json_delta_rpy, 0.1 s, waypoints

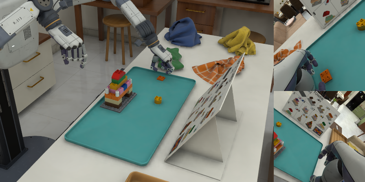R 479 -140 267, 0 0 -100, 100 -4 0, 30, tips 15 15 124, 15 78 125, 7 43 74, -10 40 66, -21 39 59. L 654 317 35, 0 0 -100, -100 10 0, 27, tips 16 -18 107, 16 -76 107, 6 -44 74, -10 -40 66, -22 -39 60. Camera 1073 -1005 800, -32 78 -53, 92 39 2

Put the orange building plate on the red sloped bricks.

{"right": {"position": {"x": 0.5, "y": 0.2, "z": 0.1}, "rotation": {"roll": -0.2, "pitch": 0.4, "yaw": 0.0}, "grip": 0.31, "thumb": {"thumb_x": 0.1, "thumb_y": 0.0, "thumb_z": 0.0}, "index": {"index_x": -0.1, "index_y": -0.6, "index_z": 0.0}, "middle": {"middle_x": 0.0, "middle_y": 0.0, "middle_z": 0.1}, "ring": {"ring_x": 0.0, "ring_y": 0.0, "ring_z": -1.7}, "little": {"little_x": 0.6, "little_y": 0.1, "little_z": -0.6}}, "left": {"position": {"x": 0.0, "y": -0.1, "z": -26.9}, "grip": 0.29, "thumb": {"thumb_x": 0.0, "thumb_y": -0.4, "thumb_z": 0.2}, "index": {"index_x": -0.3, "index_y": -0.2, "index_z": 0.4}, "middle": {"middle_x": 0.5, "middle_y": 0.4, "middle_z": 0.3}, "ring": {"ring_x": 0.0, "ring_y": 0.0, "ring_z": 0.1}, "little": {"little_x": 0.4, "little_y": -0.1, "little_z": -0.8}}}
